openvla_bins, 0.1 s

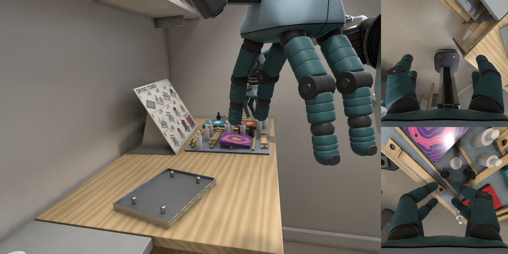R 283 -54 1142, 6 96 26, -55 -19 81, 25, tips 19 -19 131, 19 22 131, -19 22 131, -19 -22 131. L 93 -3 255, 6 96 26, -35 -22 91, 112, tips 19 66 131, 19 -66 131, -19 -66 131, -19 66 131. Base. Camera 372, -6 -96 -26

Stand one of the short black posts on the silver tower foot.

128 128 128 128 128 128 10 128 136 125 128 117 124 128 117 124 128 139 124 128 128 128 128 128 128 255 128 128 128 128 128 128 128 128 128 128 128 128 128 128 128
